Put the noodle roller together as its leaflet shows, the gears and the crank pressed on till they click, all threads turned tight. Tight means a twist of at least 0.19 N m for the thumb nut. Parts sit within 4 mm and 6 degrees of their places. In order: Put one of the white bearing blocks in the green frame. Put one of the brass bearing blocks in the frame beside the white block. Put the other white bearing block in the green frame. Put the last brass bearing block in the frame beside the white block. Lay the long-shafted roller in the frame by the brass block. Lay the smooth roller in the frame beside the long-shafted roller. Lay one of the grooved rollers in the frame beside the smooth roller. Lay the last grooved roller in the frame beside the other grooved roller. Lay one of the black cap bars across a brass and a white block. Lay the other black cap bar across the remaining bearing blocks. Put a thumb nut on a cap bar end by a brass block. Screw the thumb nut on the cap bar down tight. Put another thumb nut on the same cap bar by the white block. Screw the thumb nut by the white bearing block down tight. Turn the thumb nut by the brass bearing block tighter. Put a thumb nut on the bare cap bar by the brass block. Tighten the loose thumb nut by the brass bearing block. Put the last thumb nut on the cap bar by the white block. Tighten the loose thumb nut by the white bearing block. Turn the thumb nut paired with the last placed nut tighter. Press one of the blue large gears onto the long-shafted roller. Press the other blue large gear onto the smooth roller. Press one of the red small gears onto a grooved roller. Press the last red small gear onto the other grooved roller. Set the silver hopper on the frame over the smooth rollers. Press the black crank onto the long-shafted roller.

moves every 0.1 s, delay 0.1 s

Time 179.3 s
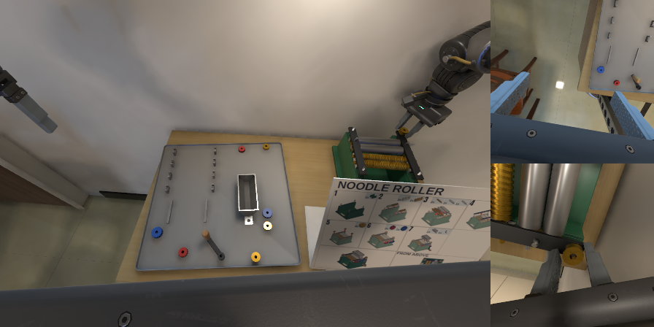C556 R633634374500600500458500591025e622544316 L393573319500600500599500489110e362497265 E497556

hold
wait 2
R500500500500516500500
R500500500500533500500
R500500500500547500500
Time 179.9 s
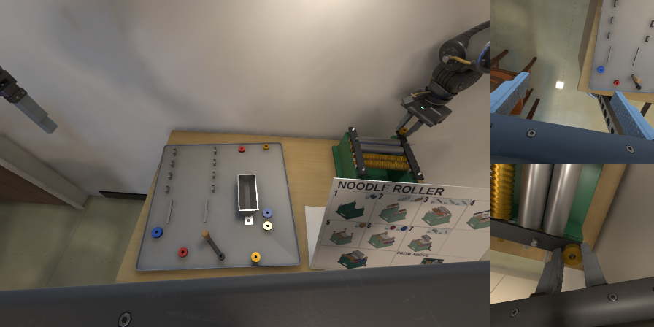C556 R633634374500600500463500593024e622544316 L393573319500600500599500489110e362497265 E497556

R500500499500553500500
R500500499500557500500
R500500499500559500500
R500500499500558500500e501502500
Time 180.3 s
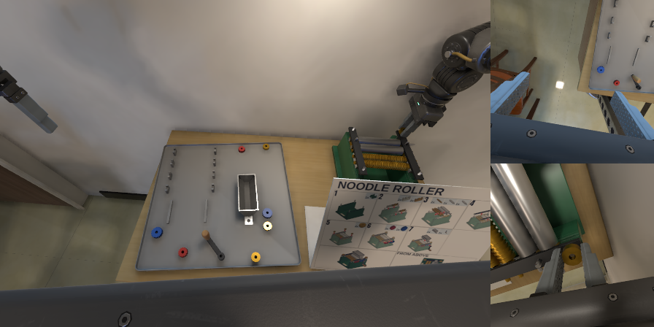C556 R633634374500600500533500594024e623548315 L393573319500600500599500489110e362497265 E497556

R500500499500559500500
R500500499500559500500e500499500
R500500499500559500500e501498499
R500500499500557500500
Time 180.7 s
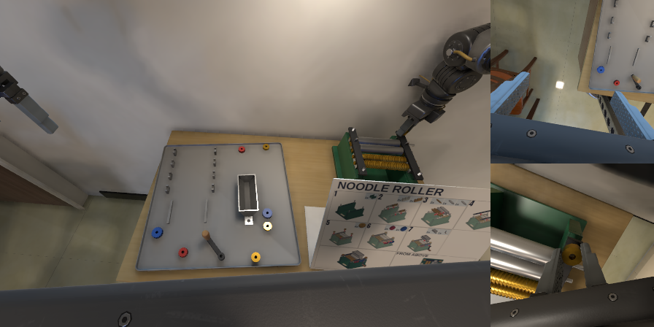C556 R633635374500600500592500540024e623550316 L393574319500600500599500489110e362498265 E497556

R500500499500558500500e501501499
R500500499500558500500e501498499
R500500499500558500500
R500500499500553500500
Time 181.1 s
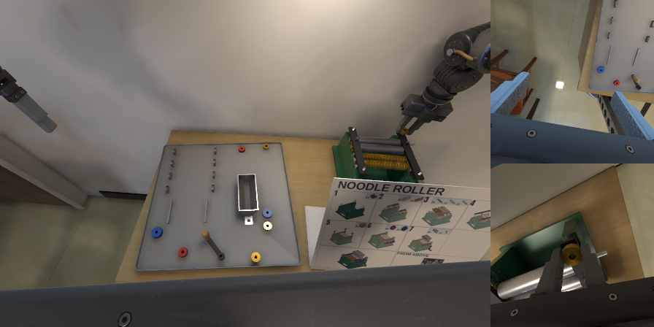C556 R633634374500600500593500462024e623548315 L393573319500600500599500489110e362497265 E497556

R499500499500543500513e500503500
R499500499500526500500 Le500499500
hold
hold
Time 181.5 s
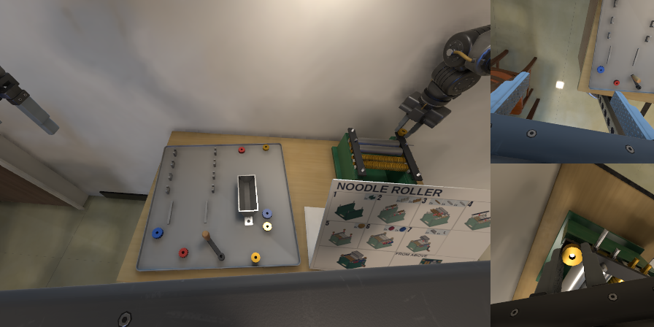C556 R633636374500600500555500416031e623551315 L393574319500600500599500489110e362498265 E497556

hold
hold
hold
hold
R500491500
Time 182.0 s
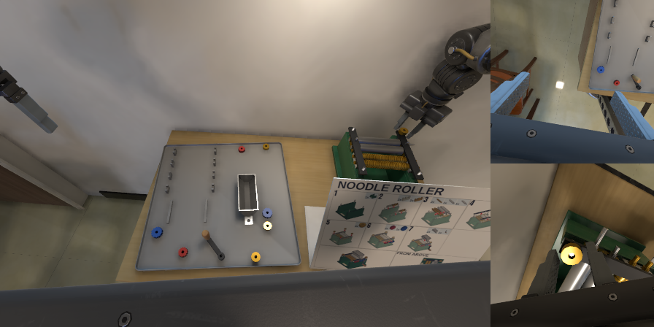C556 R633634374500600500554500416037e623550315 L393573319500600500599500489110e362497265 E497556

R498483499e502487498
R490480497500497500500e505482495
R478485495500495500500e508483492
R463493491500491500500e509488491
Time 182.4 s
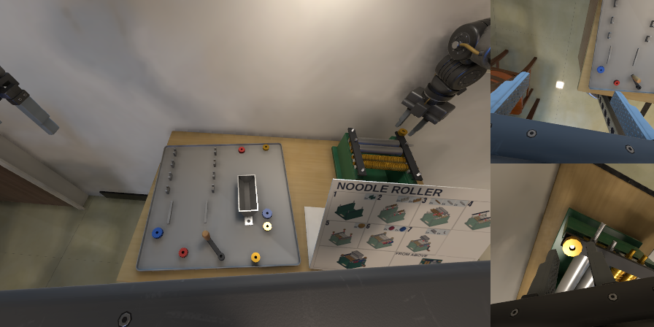C556 R632631373500600500555500416037e624548315 L393574319500600500599500489110e362498266 E497556

R450497488499488500503e505488494
R441498487500486500500e500490499
R437501486499485500504e494493504
R435499489500484501500e490495508
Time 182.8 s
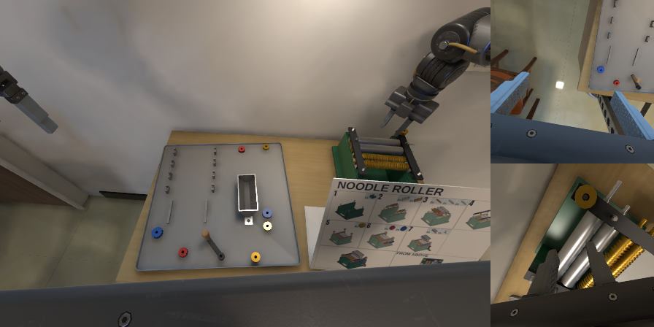C556 R613628369501600500567500426040e626542312 L393573319500600500599500489110e362497266 E497556

R434500492500483501500e480490515
R438500495500483501500
R444500497499485500500
R457500500499489500500
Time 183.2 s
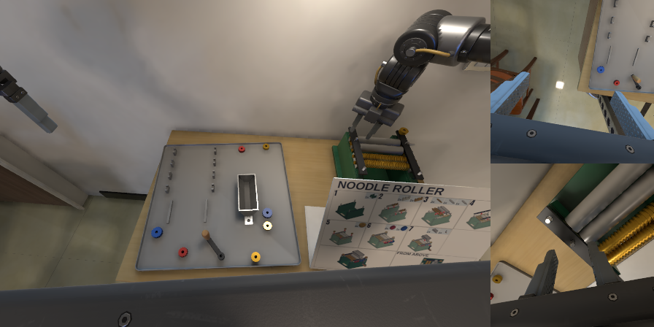C556 R588627365500600501582500443041e619538317 L393573319500600500599500489110e362497265 E497556

R468500501500491501503
R475500502500492501500
R474501502500492501500
R463504505500490500500
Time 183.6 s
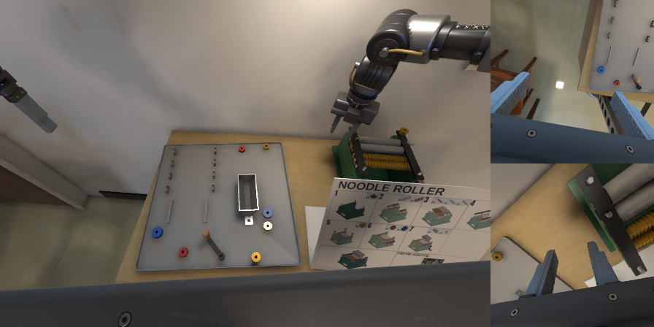C556 R573627365500600500589500455041e612538322 L393573319500600500599500489110e362497265 E497556

R451509508500487500500
R443515512500485500500
R441521515500484500500e445513522
R444527517500485500500e443515519
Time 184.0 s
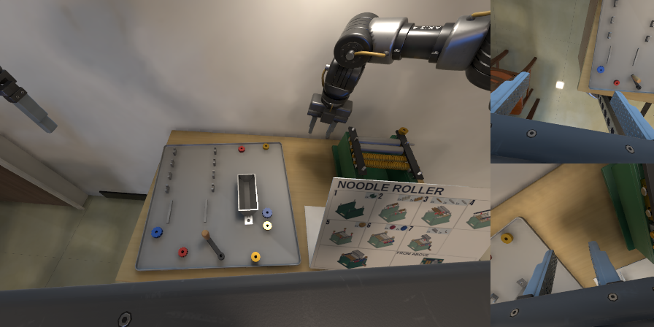C556 R555631368500600500596500471044e597541330 L393573319500600500599500489110e362497265 E497556

R446531519500486500503e439520516
R449533520501487500500e438524511
R449533520501487500500e435526506
R457532518501489501500e441526502
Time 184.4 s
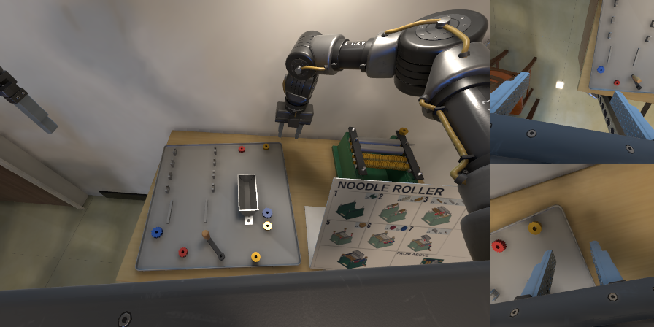C556 R533643375500600499600500490047e573549336 L393573319500600500599500489110e362497265 E497556

R466530514501491501500e450527497 Le500501500
R481526509501495500500e467525496
R493523504e482524496
R501512502
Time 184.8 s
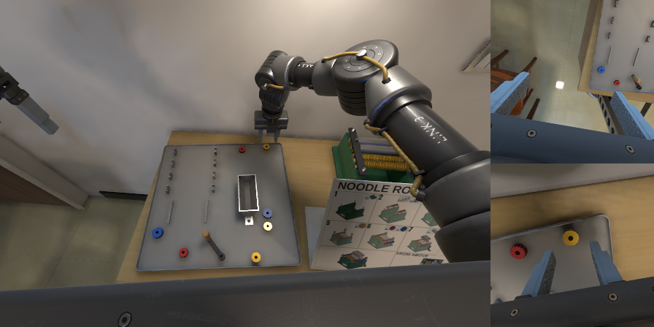C556 R519655381500600499600500503047e552559335 L393573319500600500599500489110e362498265 E497556

hold
hold
hold
hold
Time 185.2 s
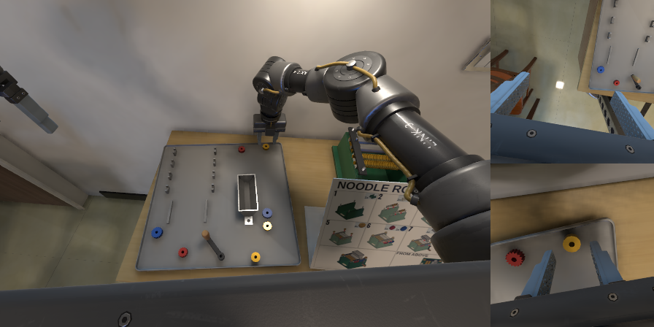C556 R519658381500600500600500503047e550563335 L393573319500600500599500489110e362498265 E497556

R500505500
R500510500
R500516500
R500517500
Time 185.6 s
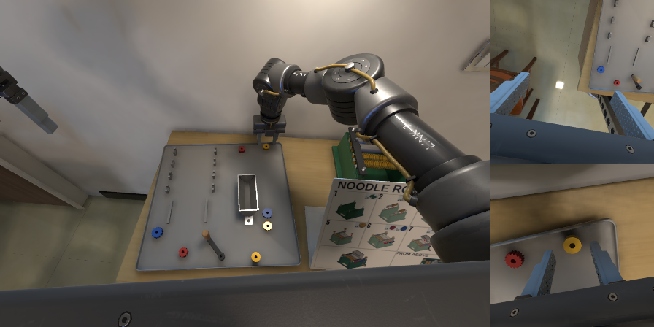C556 R519660381500600500600500503047e550564335 L393573319500600500599500489110e362498266 E497556

R500515500
R500511500
R500506500
hold
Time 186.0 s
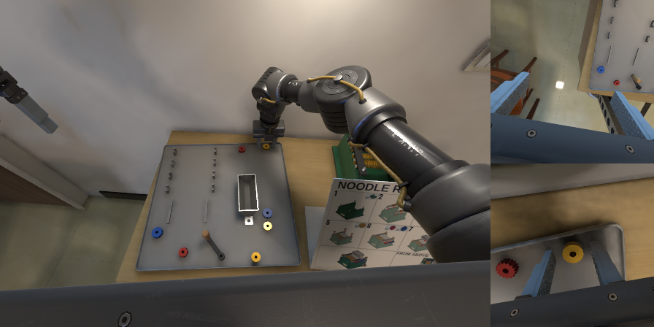C556 R519666381500600500600500503047e547569333 L393573319500600500599500489110e362498265 E497556

hold
R501499500500500500460
R501499500500500500460
R500500500500500500460
R500500500500500500460
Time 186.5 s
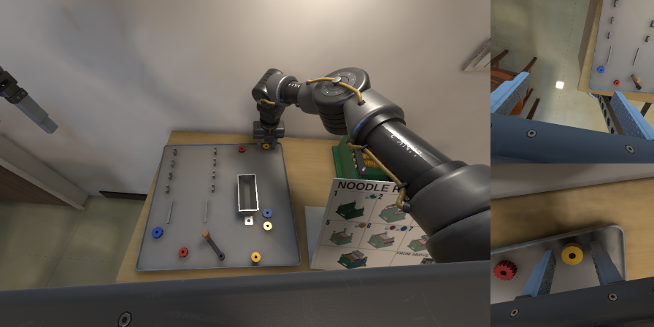C556 R519667381500600500600500503045e547570333 L393573319500600500599500489110e362498265 E497556

R500500500500500500470
hold
hold
hold
R500490500
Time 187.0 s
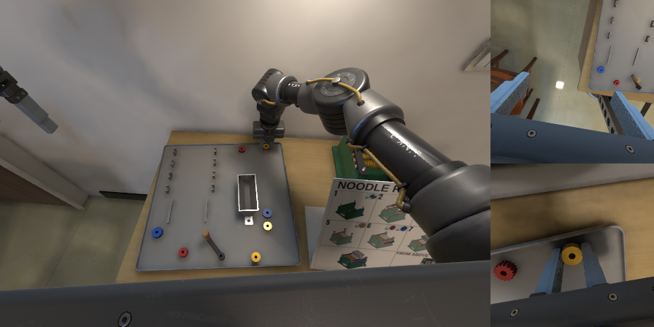C556 R519667381500600500600500503025e547570333 L393573319500600500599500489110e362498265 E497556

R501480499500498500500
R507470497500492500500
R513467493499485500500
R524466490499475500500
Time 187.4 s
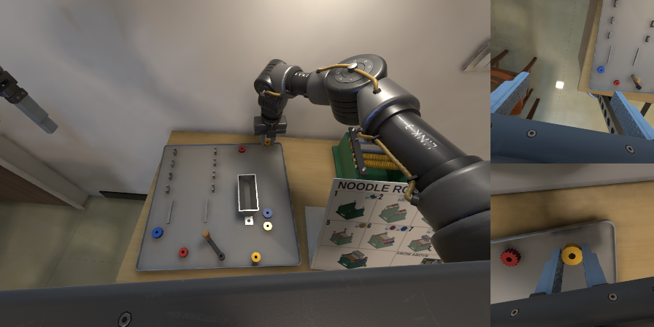C556 R520658380500600501599500510025e551564335 L393573319500600500599500489110e362498265 E497556

R530466487499466501500e545460504
R537463484500458500500
R541461482500453500500
R543460481499451500500
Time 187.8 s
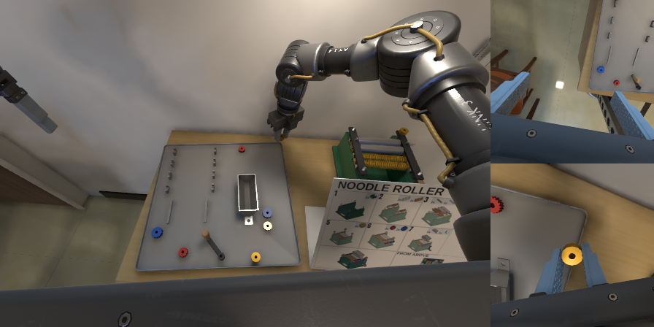C556 R532644375500600501583499556025e569548336 L393573319500600500599500489110e362497265 E497556

R543462481499451500500
R543467481499451500500
R543471481499450500500e542472482
R542476481499451499500e543483481
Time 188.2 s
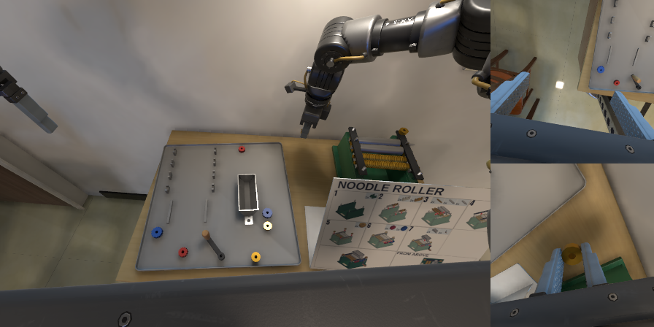C556 R550630368499600500529500596025e588532331 L393573319500600500599500489110e362497265 E497556

R543480481500451499500e541487480
R543486481500451500500e541494479
R543490481500450500500e539496478
R542494481499450500500e537497477
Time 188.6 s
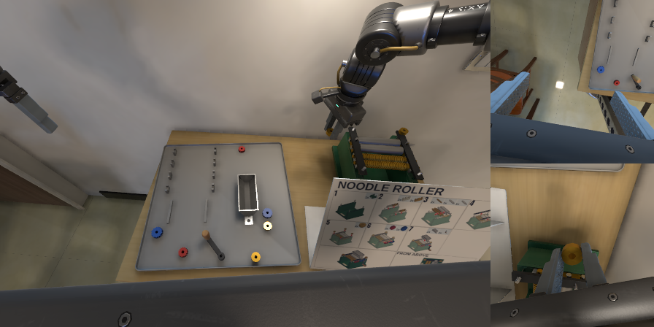C556 R567622360500600500462500593025e605526323 L393573319500600500599500489110e362497265 E497556

R542496481500451499500e535502477
R542499481500451500500
R542500482500451500500
R542500482500451500500
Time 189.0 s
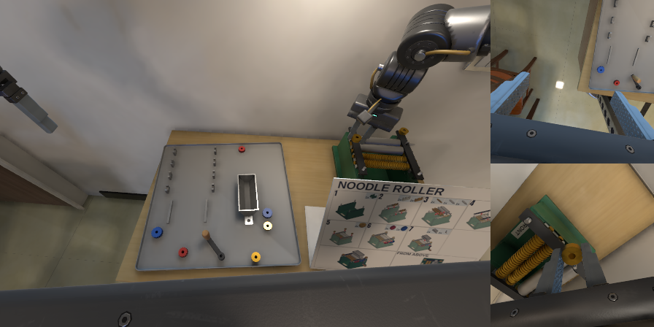C556 R584621353499600500412499547025e621527314 L393573319500600500599500489110e362497265 E497556

R542500481500451499500e531507472
R541500481500451499500
R541500481500451500500
R542500481499451500500
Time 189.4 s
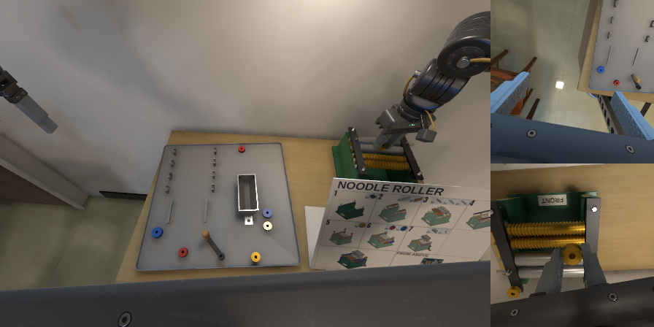C556 R600622346500600500402500481025e633529302 L393573319500600500599500489110e362498265 E497556

R542499481500451500500
R542499481500450499500e520502469
R541500481500451499500
R538500483500455500500
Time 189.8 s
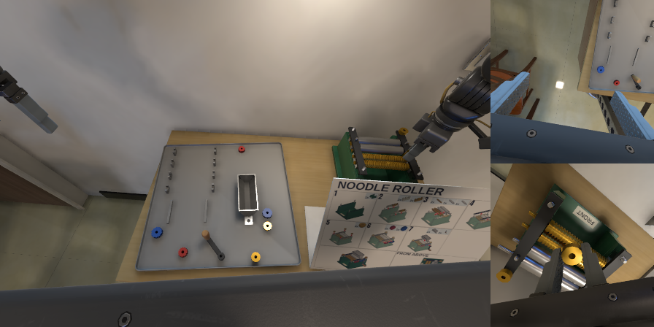C556 R617621338500600500436500423025e643531289 L393573319500600500599500489110e362497265 E497556

R534501485499460500500e515514476
R527504488499468500500
R519508491500477499500
R511513496500486499500
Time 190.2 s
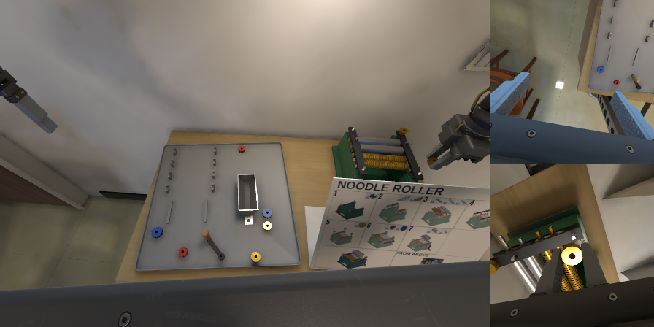C556 R630622333499600500482500402025e649535279 L393573319500600500599500489110e362497266 E497556

R505516498
R501512500500498500500
R500505500
hold
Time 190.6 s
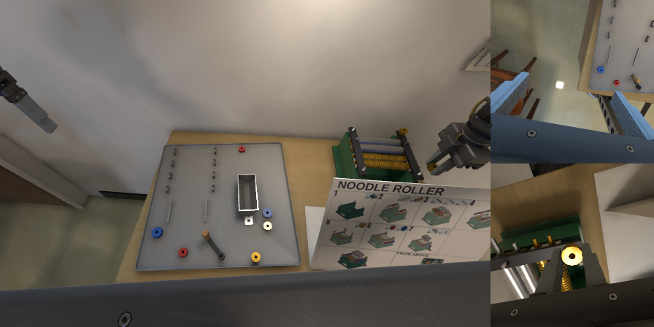C556 R632627332500600500491500400025e650538278 L393573319500600500599500489110e362497265 E497556

hold
hold
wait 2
R498501500
R496503500
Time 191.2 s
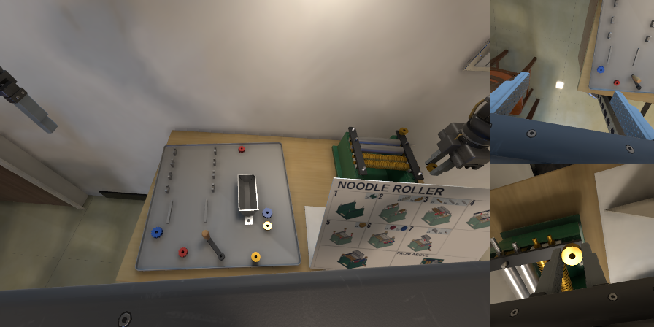C556 R632628332500600500491500400025e650538278 L393573319500600500599500489110e362497265 E497556

R495503500
R495503500
R495503501
R494503501
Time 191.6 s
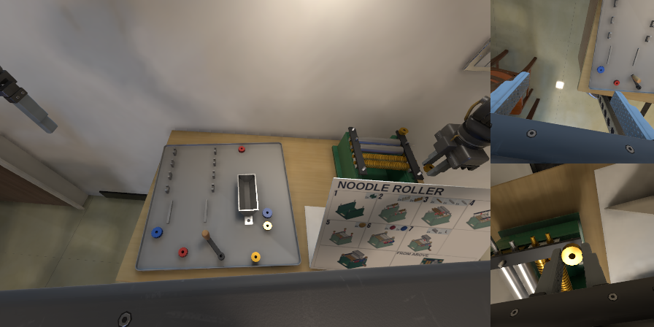C556 R631629332500600500491500400025e650538279 L393573319500600500599500489110e362497265 E497556

R496504500
R498504500e501506500
R500504500e501508500
R500503500e501508500
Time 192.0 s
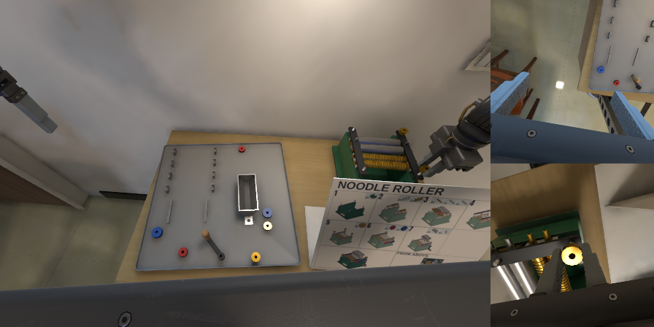C556 R629630332500600500491500400025e650539280 L393573319500600500599500489110e362497265 E497556

R500502500e501503499
R500502499
R500502499
R500503500
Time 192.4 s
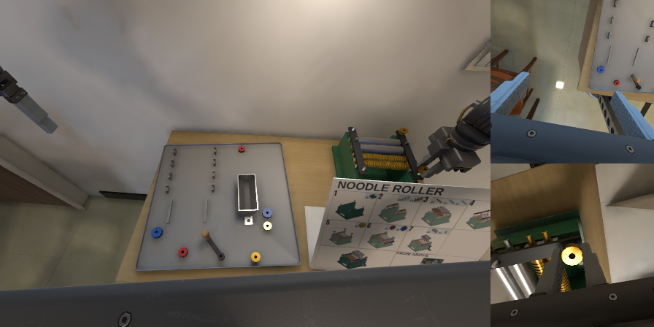C556 R629632332500600500491500400025e650541280 L393573319500600500599500489110e362497265 E497556

R500505500
R500506500
R500504500
hold
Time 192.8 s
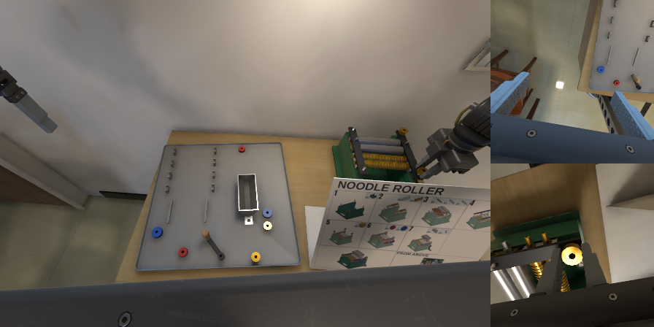C556 R629633332500600500491500400025e650541280 L393573319500600500599500489110e362497265 E497556

hold
R499500500500517500500
R500500500500535500500
R500500500500549500500
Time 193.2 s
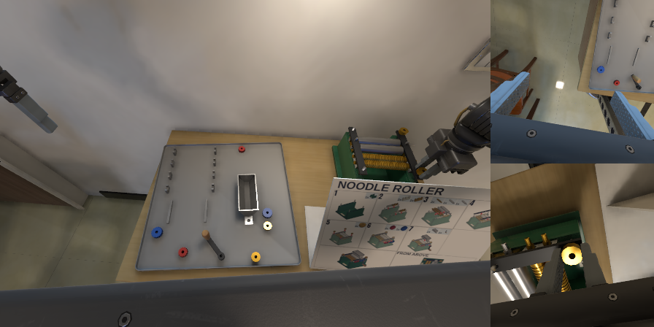C556 R629634332500600500483500401024e650541280 L393573319500600500599500489110e362497265 E497556

R500500500500557500500
R500500500500560500500e500501500
R500500499500562500500
R500500499500561500500
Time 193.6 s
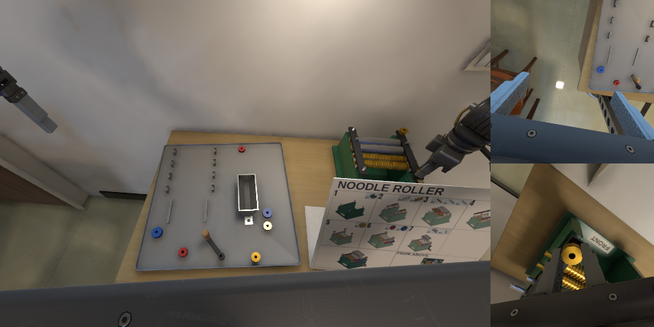C556 R629634332500600500421500439024e650543280 L393573319500600500599500489110e362497265 E497556

R500500499500562500500
R500500499500562500500e499501501
R500500499500561500500
R500500499500561500500
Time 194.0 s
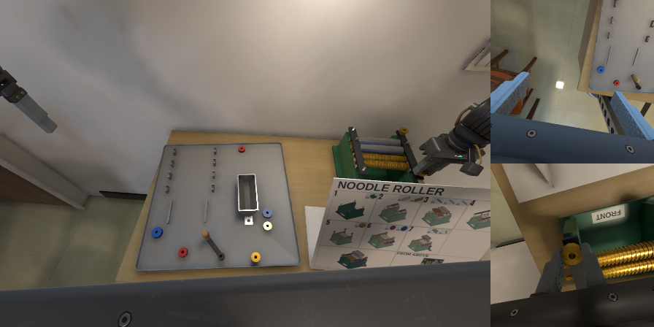C556 R629634332500600500402500520024e650544280 L393573319500600500599500489110e362497265 E497556

R500500499500562500500
R499500499500562500500
R499500499500562500500e500501500
R499500499500562500500
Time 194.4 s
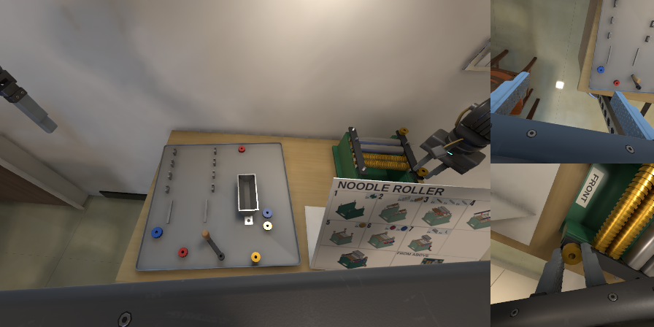C556 R629634332500600500450500587024e650545279 L393573319500600500599500489110e362497265 E497556

R499500499500561500500
R499500499500554500500
R499500499500545500513
R499500499500527500500
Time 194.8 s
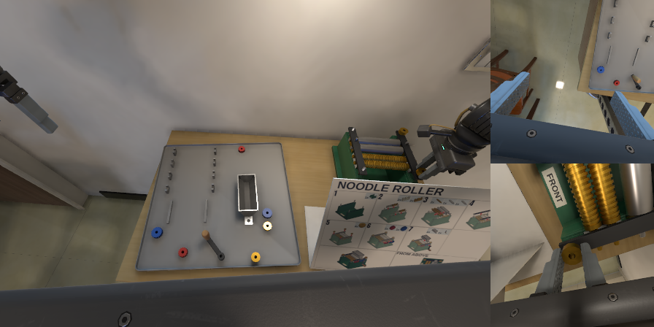C556 R629634332500600500531500595024e651546279 L393573319500600500599500489110e362497265 E497556

hold
hold
R500500500500497500500e499496501
R500500501500484500500
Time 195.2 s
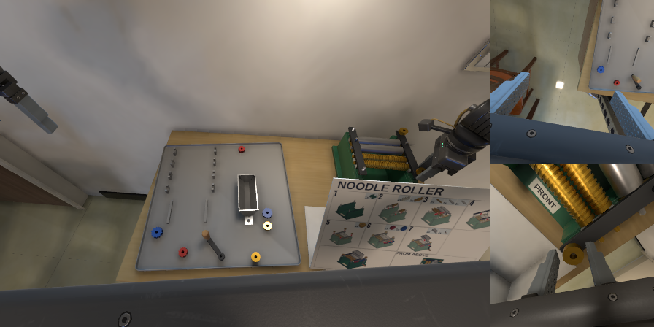C556 R629634332500600500552500585037e651547279 L393573319500600500599500489110e362497266 E497556

R500500501500468500500
R500500500500453500500
R500500500500444500500
R500500500500441500500e500496500
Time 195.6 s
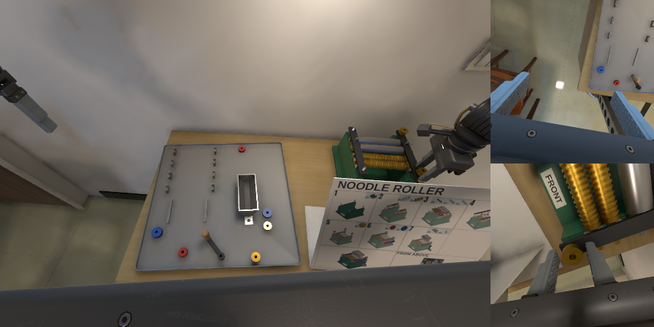C556 R629634332500600500516500599037e650545279 L393573319500600500599500489110e362497265 E497556

R500500500500440500500
R499499500500440500500
R500500499500439500500
R500500500500440500500
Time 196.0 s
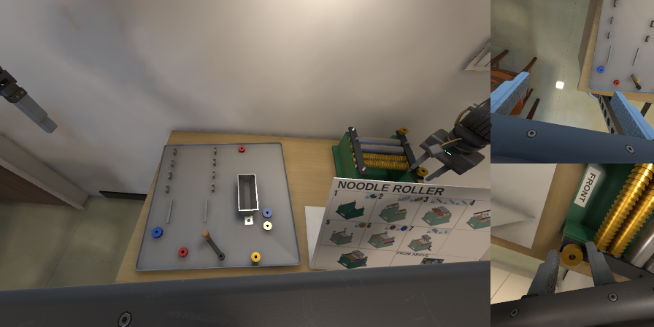C556 R629634332500600500438500579037e650544280 L393573319500600500599500489110e362497265 E497556

R500500500500441500500e500496500
R500500500500440500500
R500499500500439500500
R500500500500439500500
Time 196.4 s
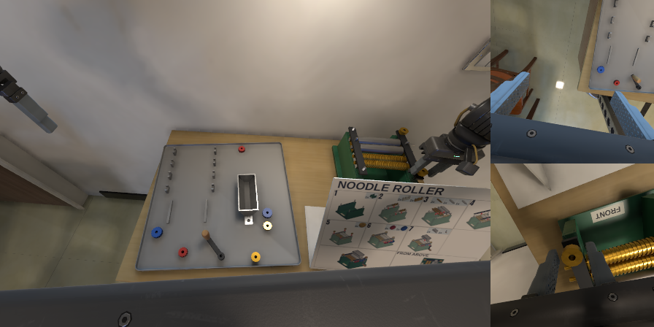C556 R629634332500600500400500507037e650543280 L393573319500600500599500489110e362497265 E497556

R500500500500440500500e500496500
R500500500500441500500
R500499500500441500500
R500500499500440500500
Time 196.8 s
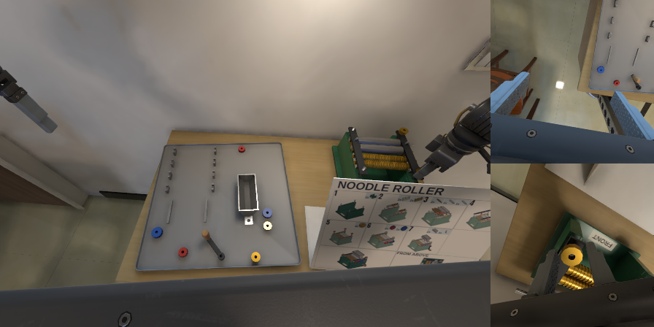C556 R629634332500600500428500431037e650543280 L393573319500600500599500489110e362497265 E497556

R500500500500441500500e499495501
R500500500500447500500
R500499500500456500475
R500500500500474500500
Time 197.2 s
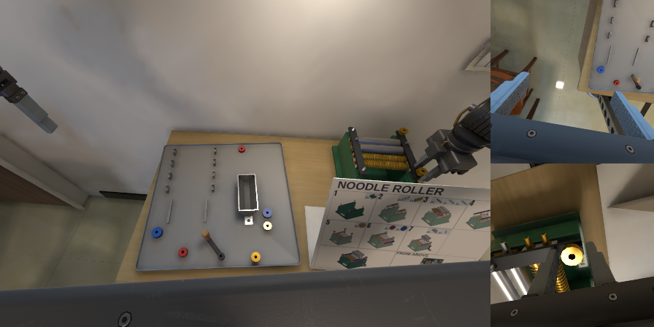C556 R629634332500600500500500400037e650541280 L393573319500600500599500489110e362497265 E497556

R500500500500489500500
hold
hold
hold
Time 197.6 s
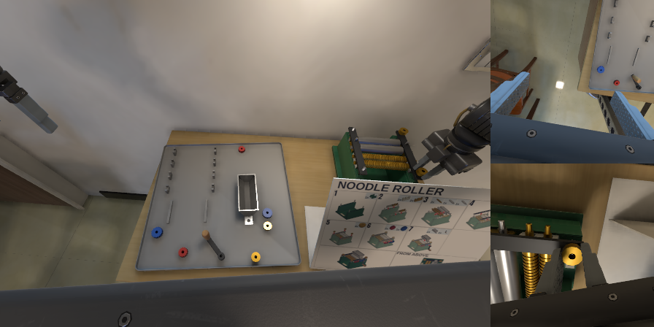C556 R629634332500600500524500403024e650541280 L393573319500600500599500489110e362497265 E497556

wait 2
R500500500500517500500
R500500500500534500500
R500500500500549500500
R500500499500555500500e500500500
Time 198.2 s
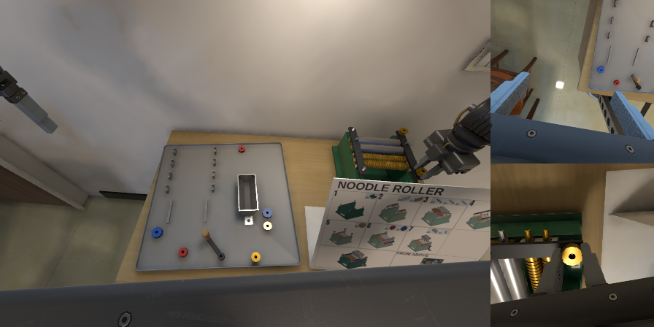C556 R629634332500600500502500400024e650542280 L393573319500600500599500489110e362497265 E497556

R500500499500559500500
R500500499500560500500
R500500499500560500500
R500500499500560500500
